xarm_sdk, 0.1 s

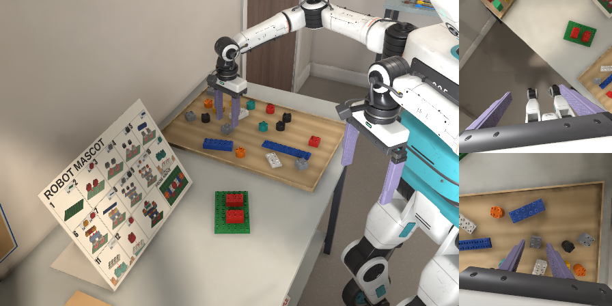R 419 -564 53, 0 0 -100, 41 -91 0, 56. L 368 60 277, 0 0 -100, 0 -100 0, 128. Base. Camera 977 673 1001, -32 -71 -63, -91 42 0
right.set_servo_cartesian([418.6, -564.5, 53.4, 179.9, 0.0, 24.4])
right.set_gripper_position(375)
left.set_servo_cartesian([368.1, 60.4, 276.8, 179.9, 0.0, 0.1])
left.set_gripper_position(850)
base.move(0.0, 0.0, 0.0)

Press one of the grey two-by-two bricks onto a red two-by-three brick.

right.set_servo_cartesian([418.3, -564.6, 53.3, 179.8, 0.0, 24.4])
left.set_servo_cartesian([368.2, 60.3, 276.7, 180.0, 0.0, 0.1])
